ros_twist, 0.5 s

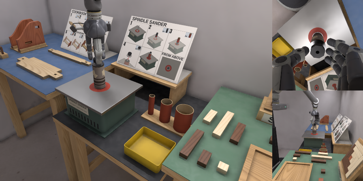R 611 76 1038, 0 0 -100, 47 88 0, 48, tips 0 -37 176, 30 34 178, 0 35 178, -30 34 178. Camera 129 -654 1399, 60 60 -53, 71 -70 3

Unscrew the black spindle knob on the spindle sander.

twist: {linear: {x: -0.003, y: 0.000, z: 0.000}, angular: {x: 0.00, y: 0.00, z: -1.95}}
gripper: {position: 0.048}
thumb: {thumb_x: 0.000, thumb_y: 0.000, thumb_z: 0.000}
index: {index_x: 0.000, index_y: 0.000, index_z: 0.000}
middle: {middle_x: 0.000, middle_y: 0.000, middle_z: 0.000}
ring: {ring_x: 0.000, ring_y: 0.000, ring_z: 0.000}
